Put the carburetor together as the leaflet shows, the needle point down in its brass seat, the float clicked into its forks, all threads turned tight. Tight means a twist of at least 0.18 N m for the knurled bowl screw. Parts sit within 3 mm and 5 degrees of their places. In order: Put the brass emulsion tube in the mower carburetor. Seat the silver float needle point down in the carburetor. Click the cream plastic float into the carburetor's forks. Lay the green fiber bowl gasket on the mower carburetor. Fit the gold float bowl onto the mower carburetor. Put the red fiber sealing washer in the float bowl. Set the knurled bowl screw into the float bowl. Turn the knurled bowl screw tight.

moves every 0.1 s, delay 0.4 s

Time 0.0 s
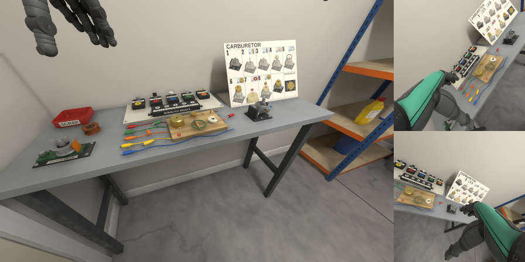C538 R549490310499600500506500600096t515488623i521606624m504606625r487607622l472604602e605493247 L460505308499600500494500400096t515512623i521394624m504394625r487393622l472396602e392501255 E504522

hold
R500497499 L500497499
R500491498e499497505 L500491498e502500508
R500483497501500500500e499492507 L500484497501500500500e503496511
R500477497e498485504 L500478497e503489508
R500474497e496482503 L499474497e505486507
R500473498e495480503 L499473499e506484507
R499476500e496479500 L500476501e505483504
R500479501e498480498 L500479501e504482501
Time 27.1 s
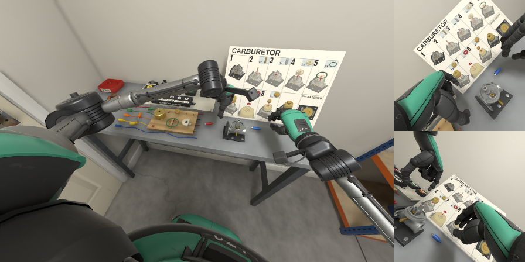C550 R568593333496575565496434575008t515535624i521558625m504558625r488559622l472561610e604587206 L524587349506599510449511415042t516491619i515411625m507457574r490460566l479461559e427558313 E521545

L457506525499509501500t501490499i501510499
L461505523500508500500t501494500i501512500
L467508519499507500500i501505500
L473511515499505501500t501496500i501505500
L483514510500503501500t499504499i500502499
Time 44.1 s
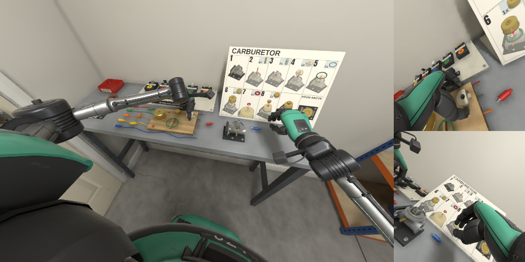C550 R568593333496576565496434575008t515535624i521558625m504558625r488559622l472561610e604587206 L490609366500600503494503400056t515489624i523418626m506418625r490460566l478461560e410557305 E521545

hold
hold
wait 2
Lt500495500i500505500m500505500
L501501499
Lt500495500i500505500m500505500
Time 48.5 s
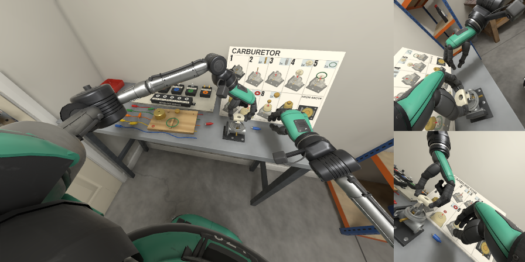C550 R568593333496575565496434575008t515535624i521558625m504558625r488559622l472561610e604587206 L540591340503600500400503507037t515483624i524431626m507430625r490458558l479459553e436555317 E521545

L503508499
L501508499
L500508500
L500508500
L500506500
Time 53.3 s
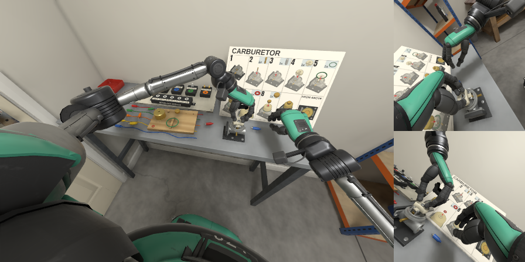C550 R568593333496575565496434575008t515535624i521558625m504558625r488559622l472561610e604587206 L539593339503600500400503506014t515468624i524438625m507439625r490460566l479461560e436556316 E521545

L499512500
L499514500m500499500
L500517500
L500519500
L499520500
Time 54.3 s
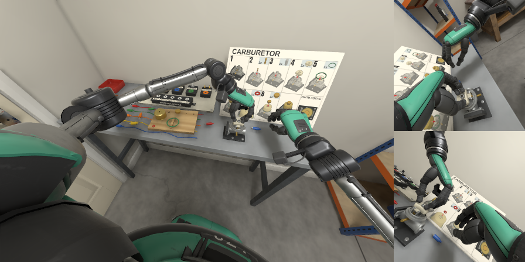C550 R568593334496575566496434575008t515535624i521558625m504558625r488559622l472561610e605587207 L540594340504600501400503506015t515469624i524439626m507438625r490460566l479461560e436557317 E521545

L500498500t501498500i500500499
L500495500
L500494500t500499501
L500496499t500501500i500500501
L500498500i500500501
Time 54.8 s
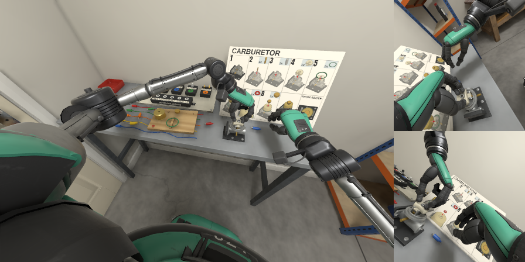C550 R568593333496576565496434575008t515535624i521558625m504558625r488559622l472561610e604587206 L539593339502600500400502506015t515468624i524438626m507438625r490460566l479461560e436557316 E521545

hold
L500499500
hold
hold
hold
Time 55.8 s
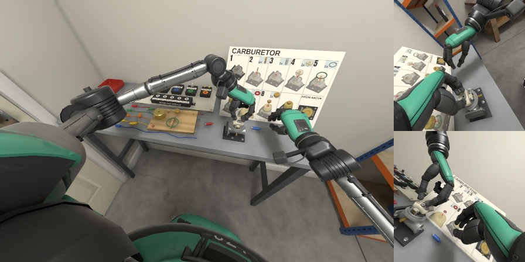C550 R568593333496575565496434575008t515535624i521558625m504558625r488559622l472561610e604587206 L539592339503600500400503506014t515468624i524439626m507438625r490460566l479461560e436556316 E521545

L473489506t500517500i500483500m500484500
L462496508t500518500i500483500m500483500
L454503510t500514500i500486500m500487500
L448507511
L445507512
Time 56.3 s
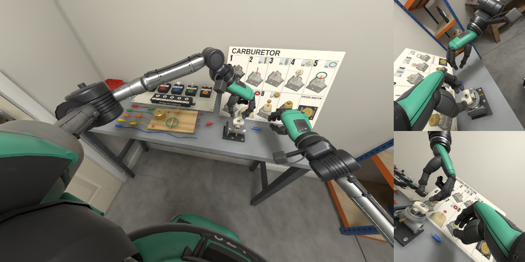C550 R568593333496575565496434575008t515535624i521558625m504558625r488559622l472561610e604587206 L536587340503600500400503506030t515476624i524430626m507430625r490460566l479461560e433553317 E521545

L443507512e462491480
L443507512
L445508511
L448508511
L452506510500499501500
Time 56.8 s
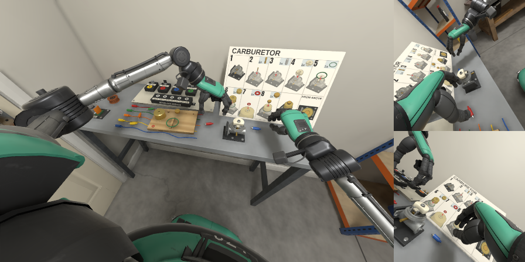C550 R568593333496575565496434575008t515535624i521558625m504558625r488559622l472561610e604587206 L512588345503600500400503506068t515495624i524411626m507412625r490460566l479461560e414553309 E521545

L457506509
L464509508
L471511507
L481514505
L490516502
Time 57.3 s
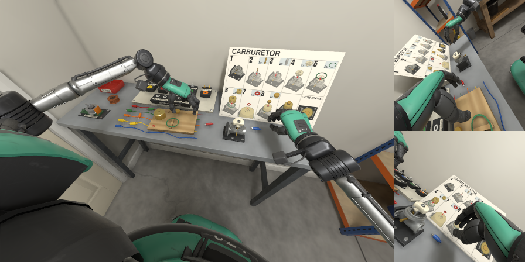C550 R568593334496575565496434575008t515535624i521558625m504558625r488559622l472561610e604587206 L485591351503600500400503506069t515495624i524411626m507412625r490460566l479461560e398548298 E521545

L496513500
L499507500
L500503500
hold
hold
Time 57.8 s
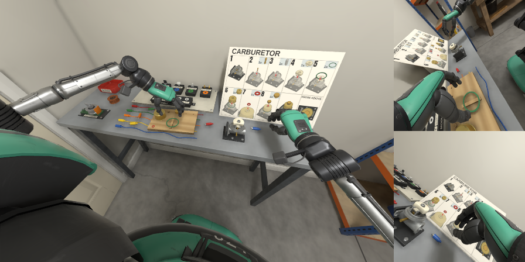C550 R568593334496575565496434575008t515535624i521558625m504558625r488559622l472561610e604587206 L470598354503600500400503505069t515495624i524411626m507412625r490460566l479461560e393546293 E521545

hold
L500500500
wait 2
L500506500
L500513500
L500517500
L500518500
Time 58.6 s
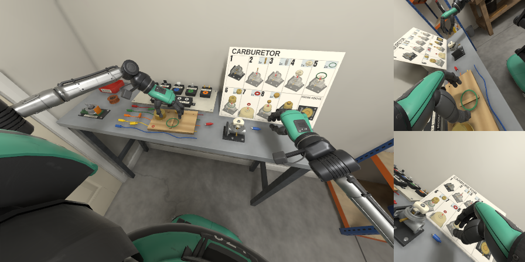C550 R568593334496575565496434575008t515535624i521558625m504558625r488559622l472561610e604587206 L469601354502600500400502505069t515495624i524411626m507412625r490460566l479461560e393547293 E521545

L500516500
L499513499
L499508499
L500505500
hold
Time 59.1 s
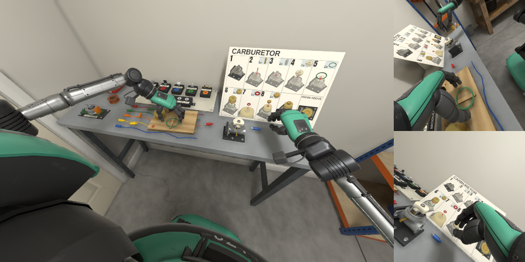C550 R568593334496575565496434575008t515535624i521558625m504558625r488559622l472561610e604587206 L469608355502600500400502505069t515495624i524411626m507412625r490460566l479461560e394549293 E521545

L500501500
hold
hold
Lt500493500i500503499m500505500
hold
L500501500i500504500m500505500
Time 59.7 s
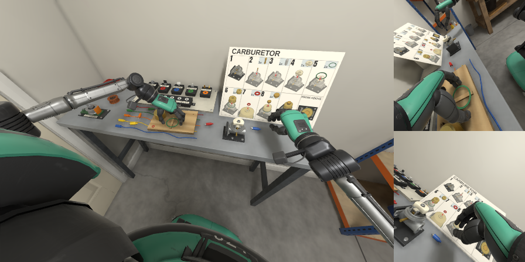C550 R568593334496575565496434575008t515535624i521558625m504558625r488559622l472561610e604587206 L469611355502600500400502505069t515495624i524411626m507412625r490460566l479461560e394550293 E521545

Lt500494500i500506500m500505500
Lt500494500i500506500m500505500
Li500505500m500505500
Lt500499500i500505500m499500500
Li500505500m500499500
Lt500497500i499500500m500502499
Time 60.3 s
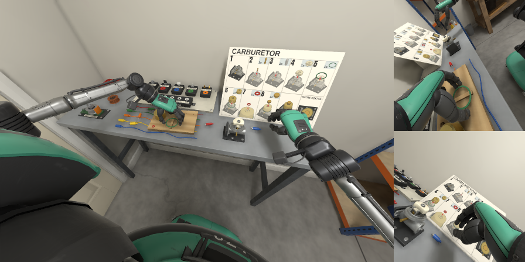C550 R568593334496575565496434575008t515535624i521558625m504558625r488559622l472561610e604587206 L469611355502600500400502505060t515491624i524416625m507418625r490460566l479461560e395550293 E521545

Lt500495500i500499500r500500498l500499499
L500499500m500502500r500500497l500500498
L500494500i500501500
L500485500500500500500r500500498l500500498e498492501
L500477500
L506471498
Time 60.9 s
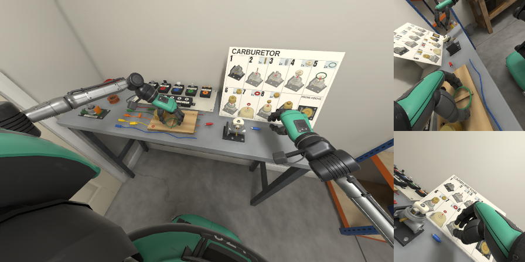C550 R568593334496575565496434575008t515535624i521558625m504558625r488559622l472561610e604587206 L469611355502600500400502505056t515492624i524420625m506420625r490460565l479461559e395550293 E521545

L514467497
L526471495
L541480491
L552488489
L556493488
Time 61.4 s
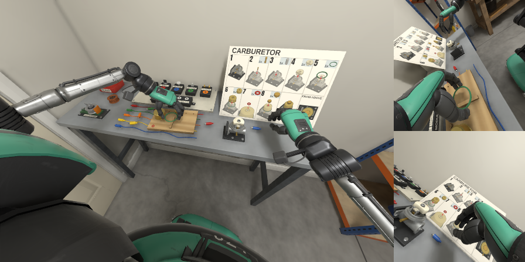C550 R568592333496575565496434575008t515535624i521558625m504558625r488559622l472561610e604587206 L471600354502600500400502505056t515490624i524420625m506419625r490460563l479461557e394546293 E521545

L557495488e529509522
L558495487e532507522
L557495487
L556495487
L552495489
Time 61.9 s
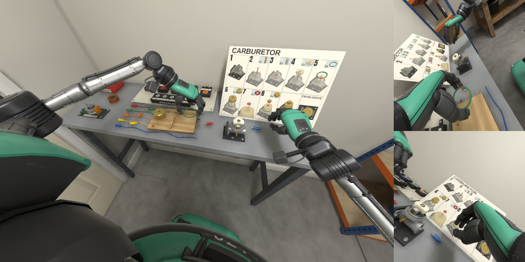C550 R568593333496576565496434575008t515535624i521558625m504558625r488559622l472561610e604587206 L495592349502600500400502505056t515490624i524420625m506419625r490460563l479461557e402550301 E521545

L547496490
L540498491
L535500492
L527505494e521500505
L518511496
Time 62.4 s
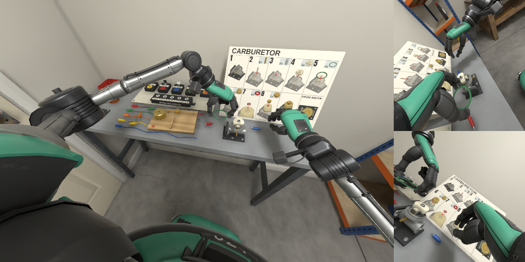C550 R568593333496576565496434575008t515535624i521558625m504558625r488559622l472561610e604587206 L522590343502600500400502505056t515490624i524420625m506419625r490460563l479461557e422554313 E521545

L509511498
L503509499
L501504500
L500502500
hold
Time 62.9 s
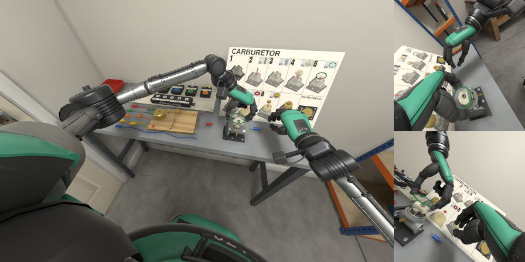C550 R568593334496575565496434575008t515535624i521558625m504558625r488559622l472561610e604587206 L539593340502600500400502505056t515490624i524420625m506419625r490460563l479461557e435555317 E521545

hold
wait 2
L501504499
L502509499
L501512500
L500513500
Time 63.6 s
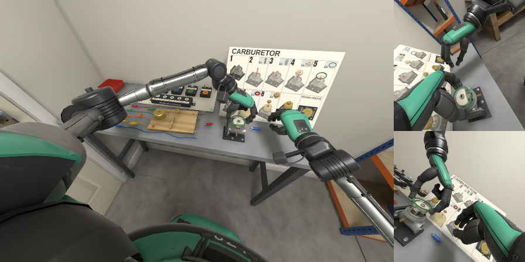C550 R568593334496575565496434575008t515535624i521558625m504558625r488559622l472561610e604587206 L540595340502600500400502505056t515490624i524420625m506419625r490460563l479461557e436557316 E521545

L500513500
L500511500
L499507500
L499504500
hold
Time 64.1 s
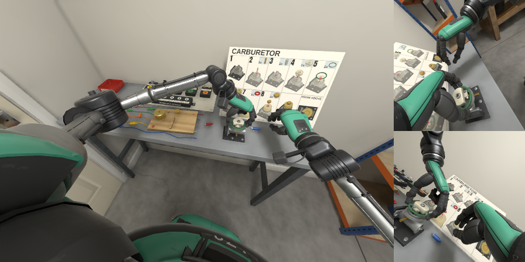C550 R568593334496576565496434575008t515535624i521558625m504558625r488559622l472561610e604587206 L540600339502600500400502505056t515490624i524420625m506419625r490460563l479461557e436559316 E521545

hold
L500501500t500498500
Lt500499500i500501500m500501500
Lt500501500i500499500m500499500
Lt500501500i500498500m500498500
Lt500502500i500497500m500498500
Lt500503500i500497500m500497500
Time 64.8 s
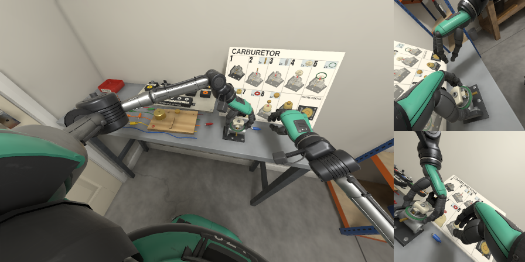C550 R568593334496575565496434575008t515535624i521558625m504558625r488559622l472561610e604587206 L541603340502600500400502505057t515491624i524419625m506419625r490460563l479461557e436560315 E521545

Lt500507500i500493500m500493500r500500501
Lt500507500m500494500r500500502l500500502
Lt500506500
Lt500502500r500500502
Lt500499500l500500501
hold
L500499500
Lt500498501
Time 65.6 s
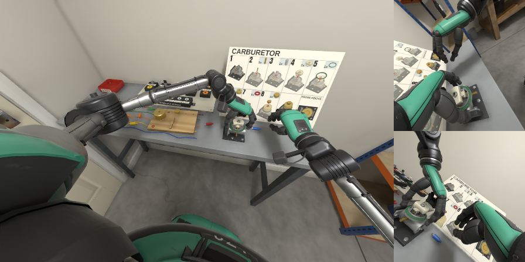C550 R568593334496575565496434575008t515535624i521558625m504558625r488559622l472561610e604587206 L540603339502600500400502505071t515498624i524412625m507411625r490460564l479461558e437560315 E521545

L500499500
Lt500499500
hold
L500498500t500499500i500501500m500501500
L500490500t500498500i500502500m500502500
L500480500t500497500i500503500r500500499l500500499
L498471500t500499500i500501500m500501500r500500501l501500500
L494466501
L480469506i500499500l500500501
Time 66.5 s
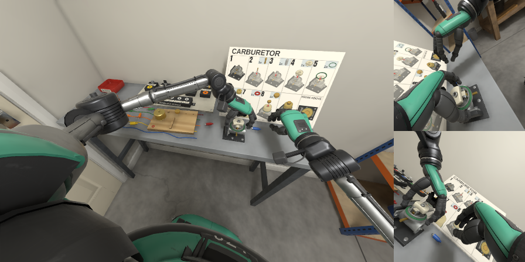C550 R568593334496575565496434575008t515535624i521558625m504558625r488559622l472561610e604587206 L540602339502600500400502505069t515495624i524412625m507412625r490460566l478461559e436560315 E521545

L465476511
L452488515499500500500e464491492
L445499517e460493488
L443504519e461495485
L443504519
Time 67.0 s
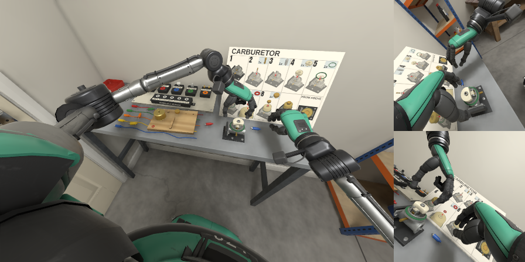C550 R568593334496575565496434575008t515535624i521558625m504558625r488559622l472561610e604587206 L534587341502600501400502505066t515494625i524413625m506413625r490460566l479461559e433555317 E521545

L443505518
L443505518
L443504518
L443504518
L444504518
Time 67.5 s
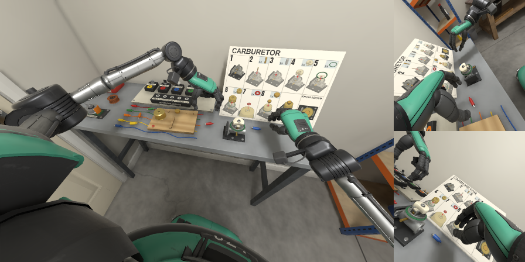C550 R568593333496575565496434575008t515535624i521558625m504558625r488559622l472561610e604587206 L505586351502600500400502505066t515494625i524413625m506413625r490460566l478461560e413551309 E521545

L446504517
L451504515e488491490
L456505514
L463506512
L470510509
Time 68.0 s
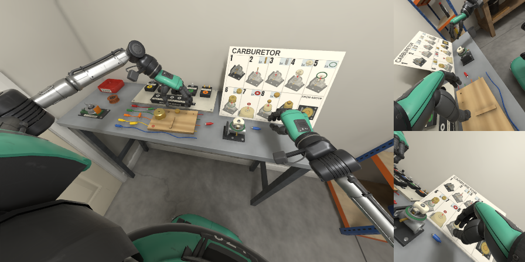C550 R568593333496575565496434575008t515535624i521558625m504558625r488559622l472561610e604587206 L475589360502600500400502505066t515494625i524413625m506413625r490460566l478461560e400548300 E521545

L480514507
L489516504
L496512501
L499507500
hold
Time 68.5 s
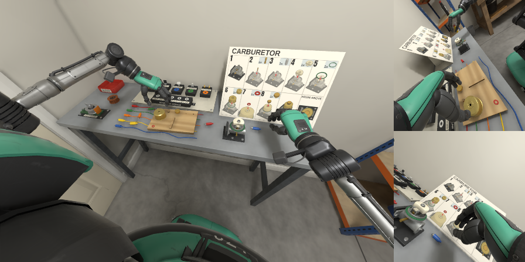C550 R568593333496575565496434575008t515535624i521558625m504558625r488559622l472561610e604587206 L455593366502600500400502505066t515494625i524413625m506413625r490460566l478461560e396546296 E521545

L500501500
hold
hold
hold
L500506500
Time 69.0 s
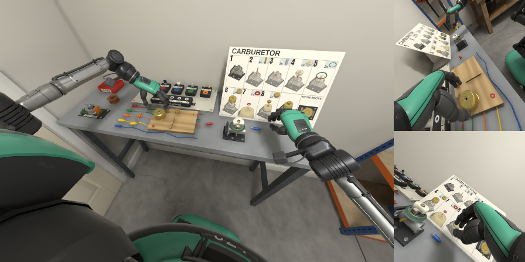C550 R568593333496575565496434575008t515535624i521558625m504558625r488559622l472561610e604587206 L452598368502600500400502505066t515494625i524413625m506413625r490460566l478461560e396547296 E521545

L500512500
L500517500
L499518500
L499516500
L499512500
L500508500
L500504500
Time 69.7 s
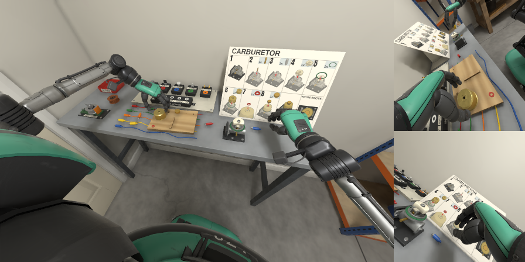C550 R568593333496575565496434575008t515535624i521558625m504558625r488559622l472561610e604587206 L452602368502600500400502505066t515494625i524413625m506413625r490460566l478461560e396548296 E521545

hold
L500500500
hold
L500500500
hold
